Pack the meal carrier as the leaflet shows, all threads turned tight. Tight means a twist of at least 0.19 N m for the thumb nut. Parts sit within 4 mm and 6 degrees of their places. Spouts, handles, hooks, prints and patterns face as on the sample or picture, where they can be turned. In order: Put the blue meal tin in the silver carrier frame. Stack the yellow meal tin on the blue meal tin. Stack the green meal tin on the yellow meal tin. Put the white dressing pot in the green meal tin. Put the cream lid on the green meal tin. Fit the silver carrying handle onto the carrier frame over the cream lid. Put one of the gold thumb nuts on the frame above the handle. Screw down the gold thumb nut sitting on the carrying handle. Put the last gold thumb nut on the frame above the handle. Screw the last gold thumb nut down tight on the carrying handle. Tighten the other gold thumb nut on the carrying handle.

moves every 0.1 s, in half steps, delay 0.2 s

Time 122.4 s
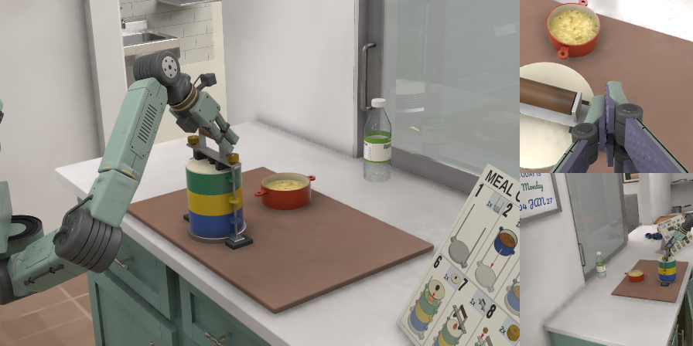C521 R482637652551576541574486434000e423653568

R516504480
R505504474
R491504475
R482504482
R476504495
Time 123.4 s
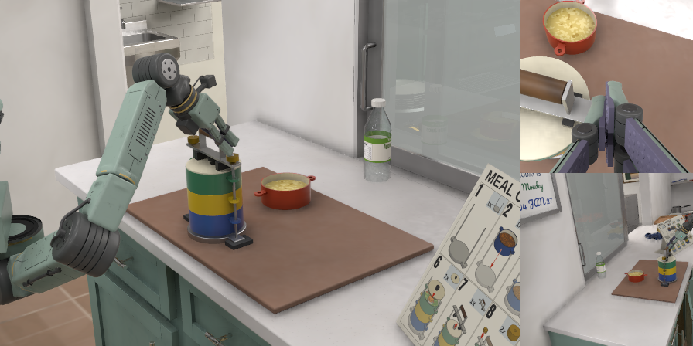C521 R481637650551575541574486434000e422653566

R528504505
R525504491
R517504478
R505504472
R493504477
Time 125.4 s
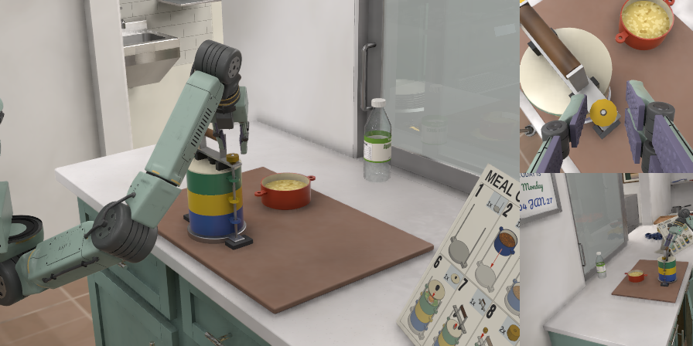C521 R484636648498584554600500504034e436653583

R498500498
hold
R502500500500500500500
R500500500
R500502500
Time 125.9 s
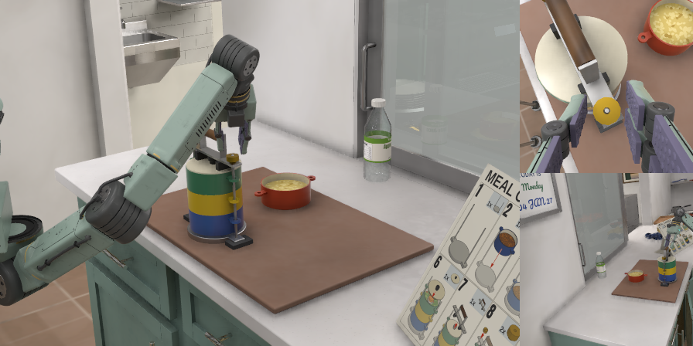C521 R484636647491585552599500517034e433647586

R500512500
R500520500
R500522498
R500520500500500500466
hold
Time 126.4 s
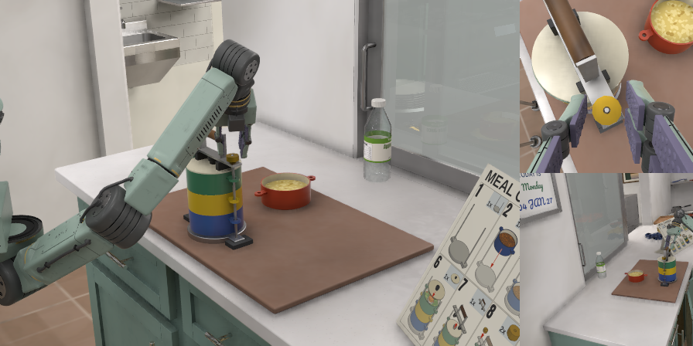C521 R484639647491585552599500517034e433650583

R500504500
R500500500
hold
hold
hold
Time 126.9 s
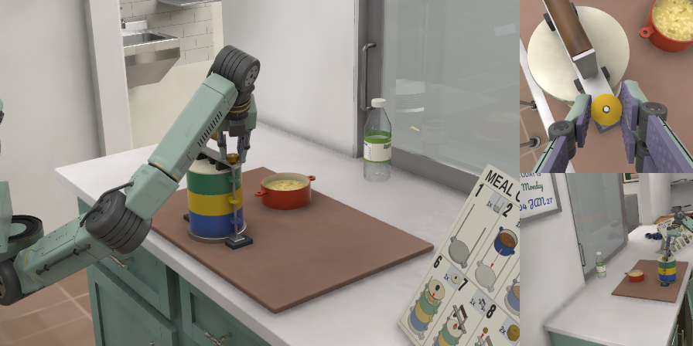C521 R484641647491585552599500517026e433651582

hold
R500500500500502500500
R500500500500518500500e482492482
R498500500500536500500
R498500500500548500500
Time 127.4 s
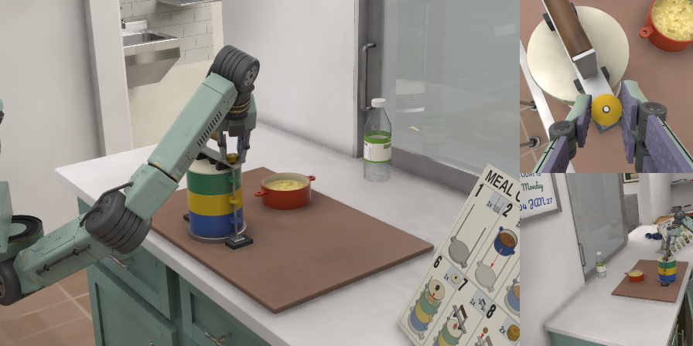C521 R484641647494585552599500511025e432650580

R498500500500556500500e464494460
R498500500500560500500e472500467
R498500500500560502500e483504476
R500500500500552502500e489504487
R500500500500542500500e499506494
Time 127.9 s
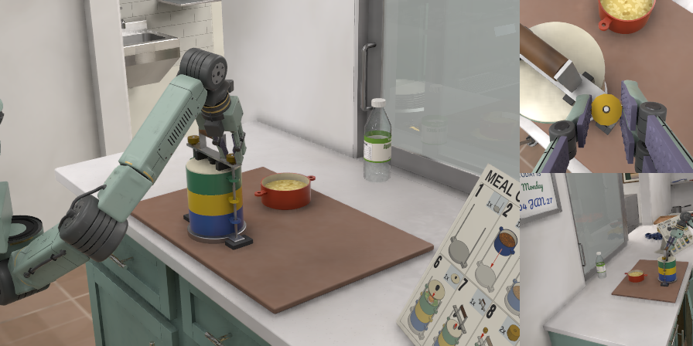C521 R483641647521585548592499460025e423649571

R500500500500524500500
hold
R500500500502502502500
hold
hold
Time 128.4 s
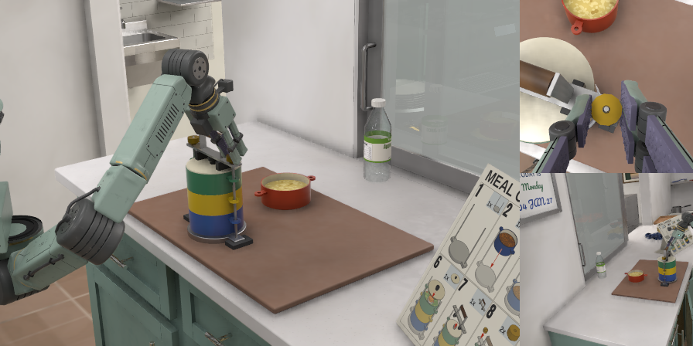C521 R483641648530585543582500443025e423650570

R500500500500516500500
R500500500500534500500e492492499
R500500500500544500500e496494502
R500500500500548500500e499490508
R500500500500548500500e501490510
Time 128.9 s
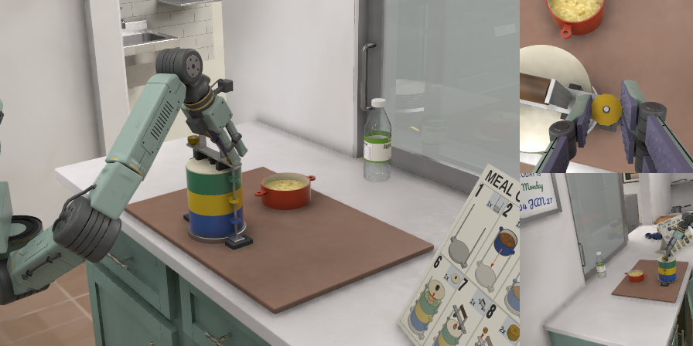C521 R483641648538585536569500427025e422648570

R500500500500540500500
R500500500500524500500
hold
hold
R500500498500502500510
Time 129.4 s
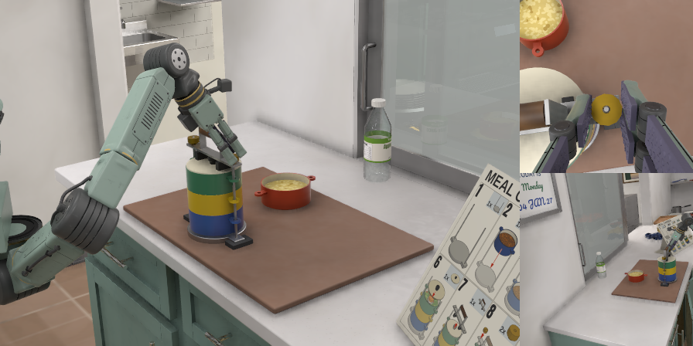C521 R483641648547585524546500411025e421645572

R500500498500500500507
hold
hold
R500500502500496500500
R500500502500474500500
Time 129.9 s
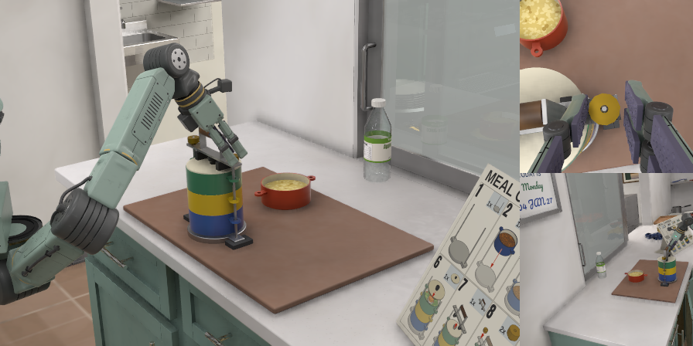C521 R483641647547585524546500411032e421645571

R502500500500446500500
R504500496500426502500
R502500496500412502500
R502500500500408500500
R502502500500410500500
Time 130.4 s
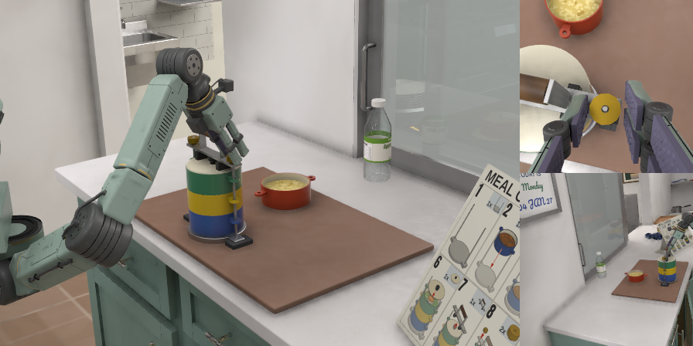C521 R483640647528585544585500447032e429655572

R504502500500418500500e533504546
R502502500500432500500e516486540
R500498500500462498500
R500498500500488498468
hold
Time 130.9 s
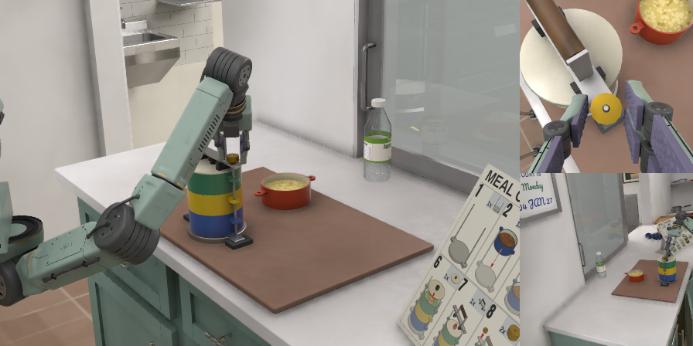C521 R484641647495585552600500509032e437656582

hold
hold
hold
hold
R500500500500504500500
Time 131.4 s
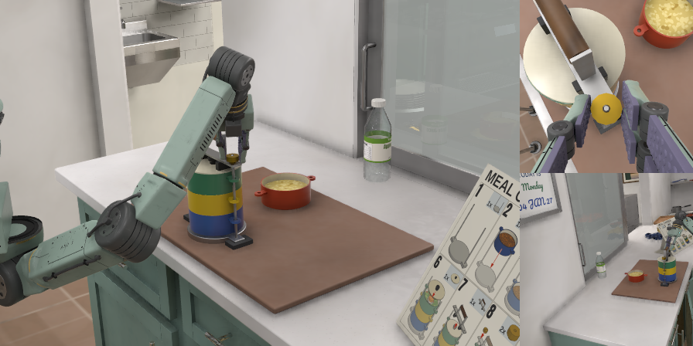C521 R484641647495585552599500510027e437656582

R500500500500520500500
R498500502500540500500
R498500502500554500500
R500500504500560500500
R500500504500556500500
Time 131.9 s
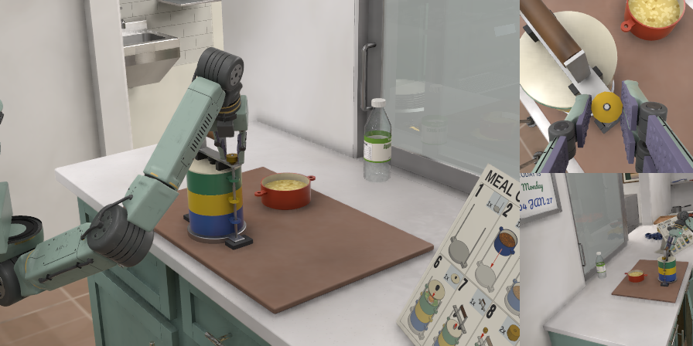C521 R483641647509585552599500484025e432656576

R500500502500548500500
R500500502502528500500
hold
R502500502500504502500
hold
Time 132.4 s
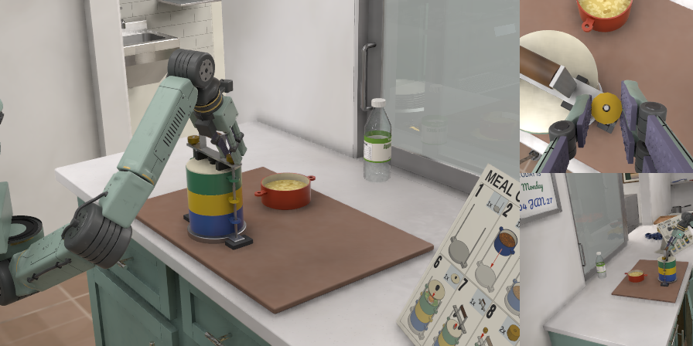C521 R483641647525585546588499453025e426653571

hold
R500500502502524500500
R500500502502546500500
R500502502500554500500e479480494
R500500502500552502500e488482503
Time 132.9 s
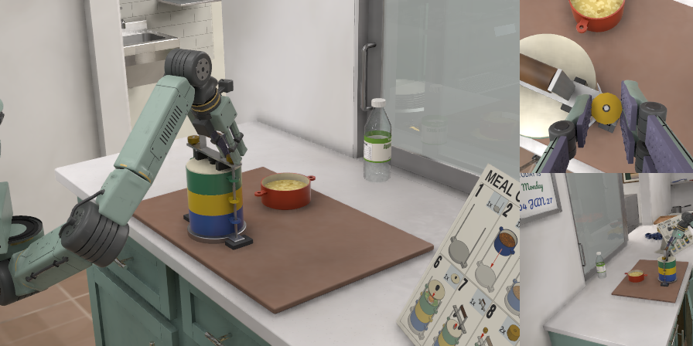C521 R483641647532585542580500440026e423650569

R500500500502534502500
hold
hold
R500500500500502500510
R500500500498500500505
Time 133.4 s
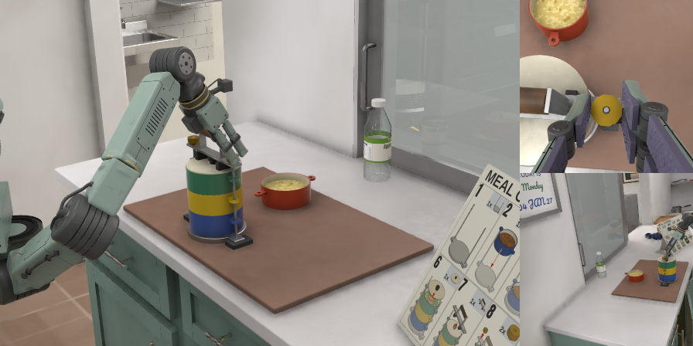C521 R483641648541585534563500423027e421648570

hold
R500500500
R500500500500498500500
R500500498500478500500
R500500498500456502500
R502500498500438502500
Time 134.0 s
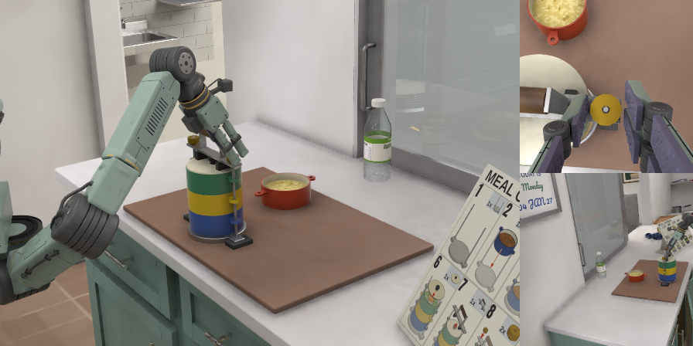C521 R483641648540585534565499424032e422649570

R504500500500428500500
R502502500500424500500
R502502500500426500500
R502500500500432500500
R502500500500444500500e525498541
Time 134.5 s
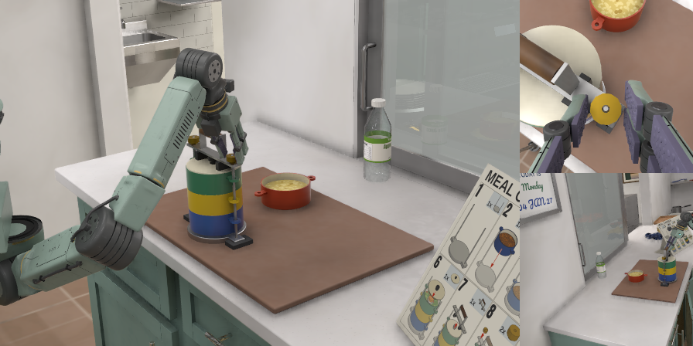C521 R483641647512585551597500477032e434657577

R502500500500468500500
R500498500500490500468
hold
hold
hold
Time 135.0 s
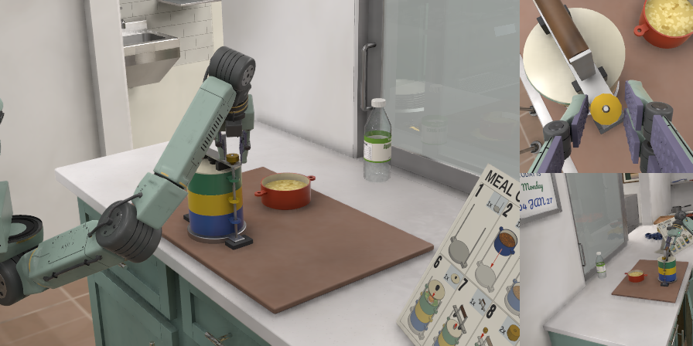C521 R484641647494585552599500510030e437656583

hold
hold
R500500500500504500500
R500502500500520500500
R498502500500540500500
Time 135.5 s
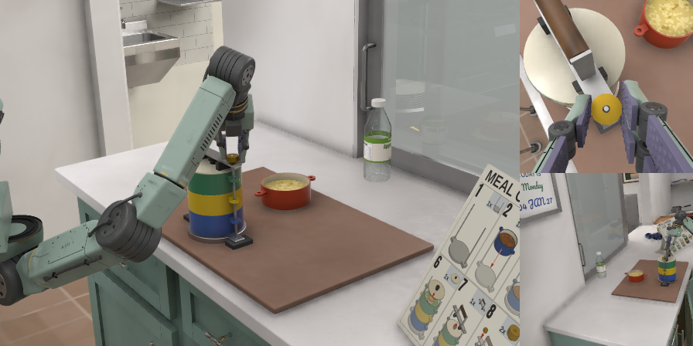C521 R484641647495585552599500510026e437656582

R498502500498556500500
R498502500500564502500
R498500500500562502500
R498500500500550502500
R500500500500526500500
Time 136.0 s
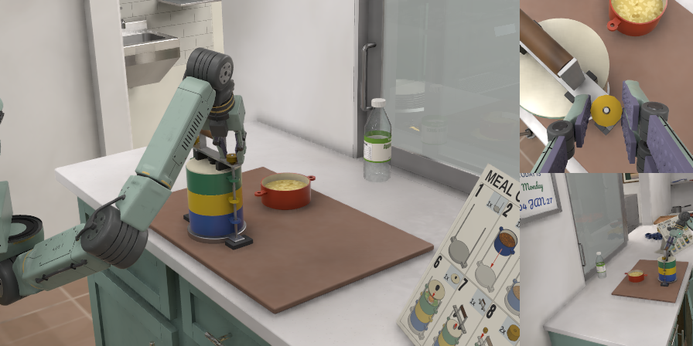C521 R483641647517585550595500468027e429654572

R502500500500508500500
hold
hold
R502500502500520500500
R502500502500540500500
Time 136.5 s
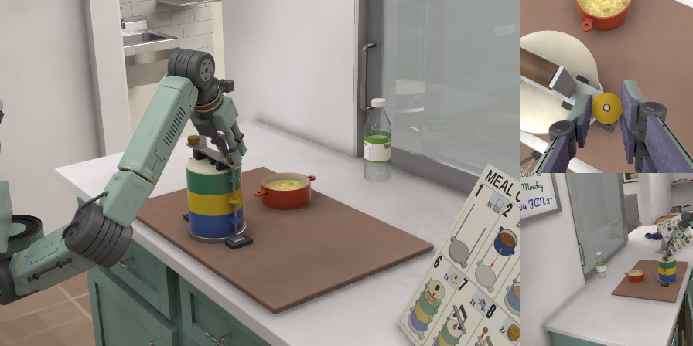C521 R483641647525585546588500452025e426652571

R500500502500554498500e476480495
R500500500500564500500e480478502
R500500500502562502500e491480509
R500500500502550502500e497484512
R500500500500530500500
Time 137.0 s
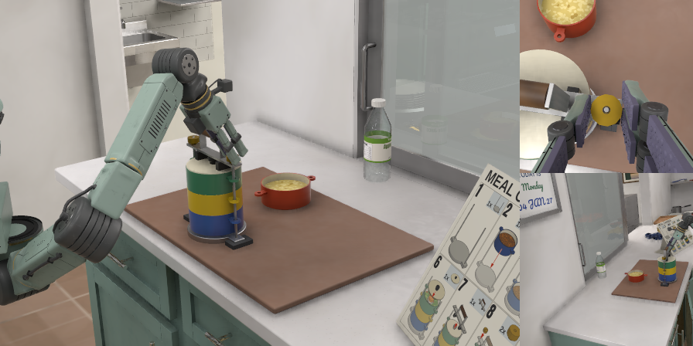C521 R483641648542585531561499421027e421647571

hold
hold
R500500498500498500510
R500500498500498500505
hold
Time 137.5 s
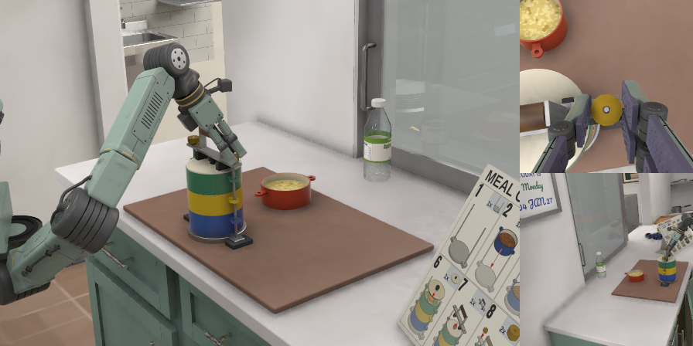C521 R483641648547585523545500410026e421645572

hold
R500500502500494500500
R500500500500470500500
R500500498500442500500
R502500498500420500500
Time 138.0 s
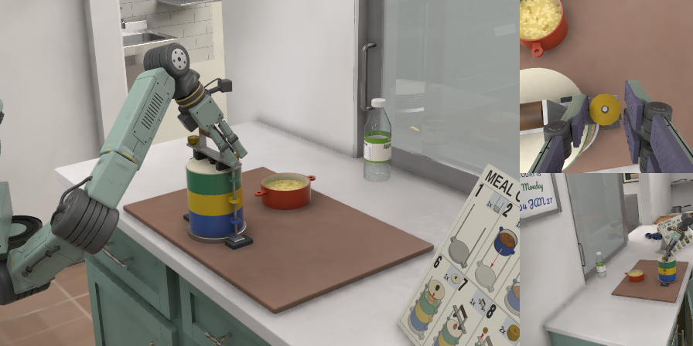C521 R483641648546585525549500413032e422647571

R504500498500408500500
R504500500500402500500
R504502500500404500500e545514547
R502502500500412500500e532494552
R500500500498428500500e509470543
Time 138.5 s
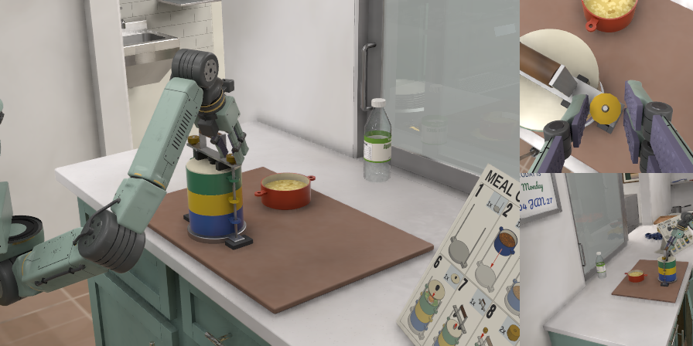C521 R484641647513585551597500474032e435658577

R500500502498460498500e494470521
R500498500500488498468
hold
hold
hold
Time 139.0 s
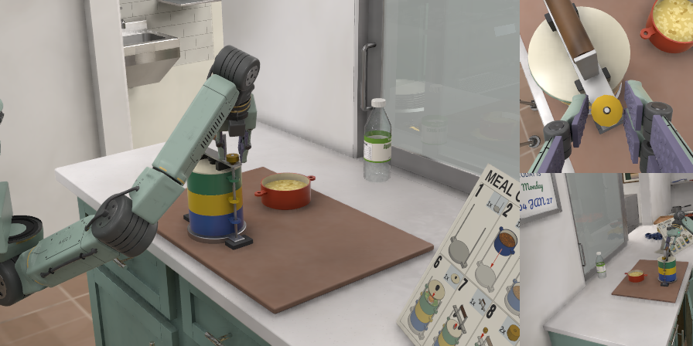C521 R484641647491585552598500517029e436654583

hold
hold
R500500500500504500500
R500500500500522500500
R498500500500546500500
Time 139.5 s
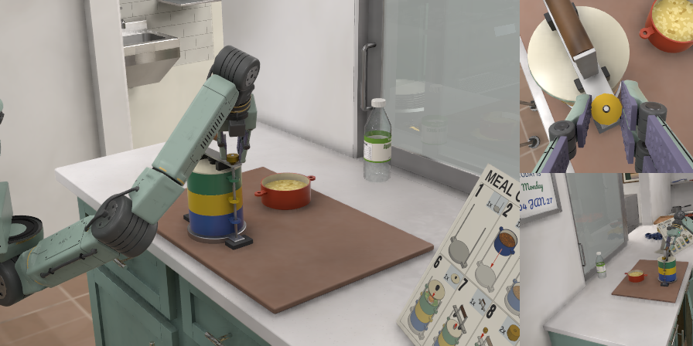C521 R484641647491585552599500517025e435654583

R498500500500566502500
R498500500500574502500
R498500500500578502500e446476458
R498500500500578502500e465484474
R500500502500576500500e483492490
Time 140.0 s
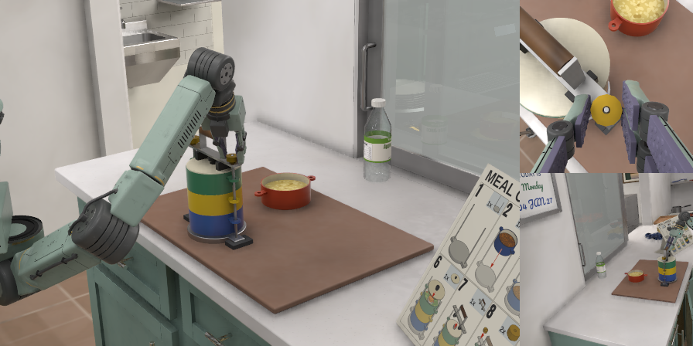C521 R483641647517585549595499467027e424650571

R502500504500574500500e498494504
R500500502502570500500e493484509
R500500500502558500500e491478511
R498500500502532502500
R500500500
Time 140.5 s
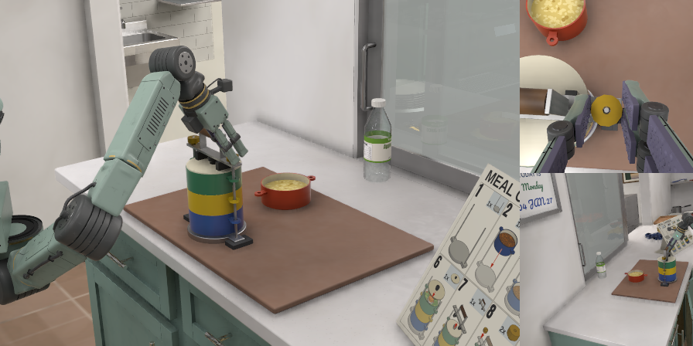C521 R483641648545585528554499416027e421646571

R500500500500502500500
hold
R502500498500500500510
R502500498500498500505
hold
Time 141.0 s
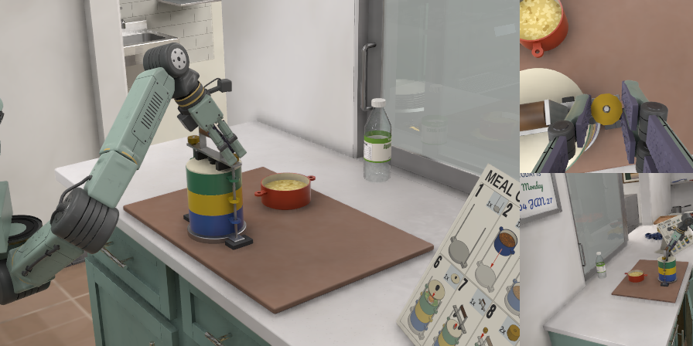C521 R483641648547585524545500411026e421645572

R500500500
R498500502500496500500
R500500500500476500500
R502500498500450500500
R502500498500430500500
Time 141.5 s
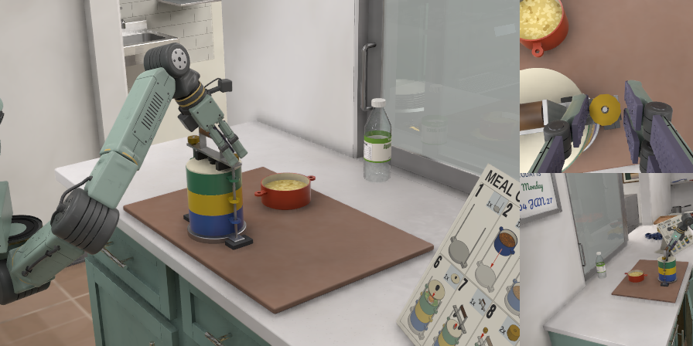C521 R483641648546585525548500413031e422647571

R502502498500420500500
R502500500500424500500e548542524
R502500500500436500500
R502502500500464500500
R500500500500488500468
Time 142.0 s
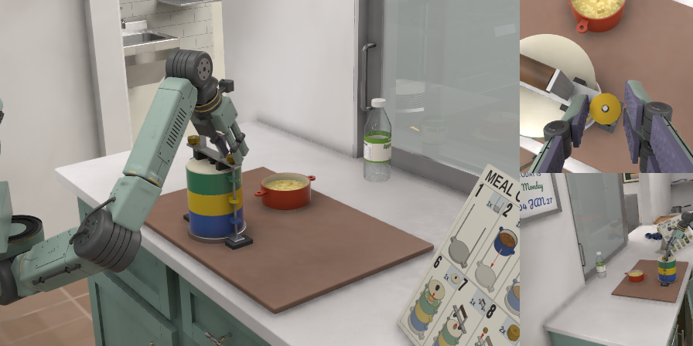C521 R483641647521585548591500459031e433658575

hold
hold
hold
hold
hold
hold
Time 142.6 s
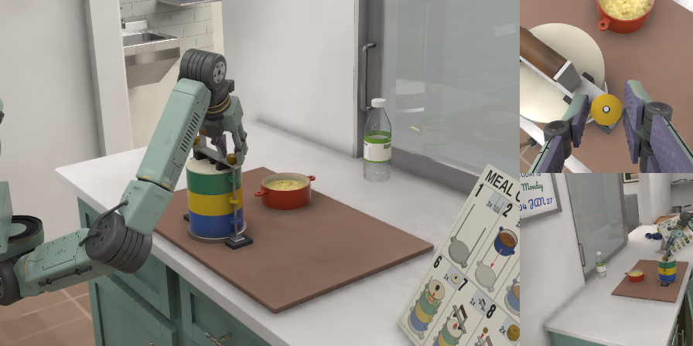C521 R483641647516585550595500469031e434658575

hold
hold
hold
R500500500500504500500
R500500500500522500500
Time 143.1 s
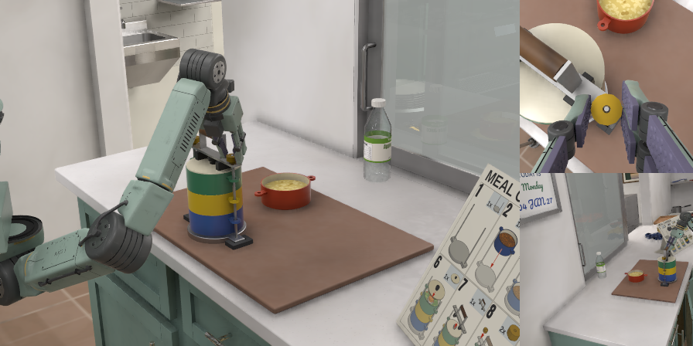C521 R483641647516585550595500469027e434658575

R500500500500540500500
R500500502500550500500
R502500504500548500500
R502500502500530500500
hold
